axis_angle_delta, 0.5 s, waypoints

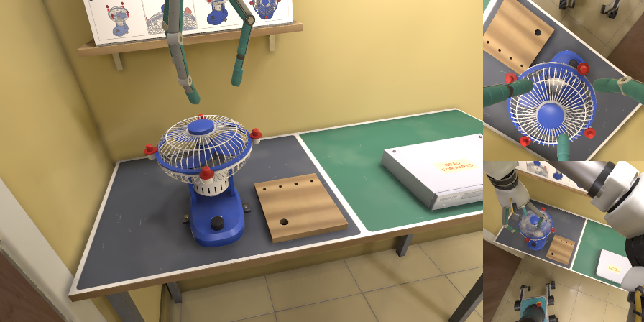R 551 -129 317, 0 0 -100, 34 94 0, 79, tips 0 -46 199, 40 23 199, -40 23 199. Base. Camera 182 62 454, 69 -45 -57, -59 -80 -8

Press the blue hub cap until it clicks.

position: 6.4 -1.1 -6.4; rotation: -0.67 0.01 0.74 0.6; gripper: 6.2; thumb: 0.0 0.9 0.0; index: -0.8 -0.5 0.0; middle: 0.8 -0.5 0.0
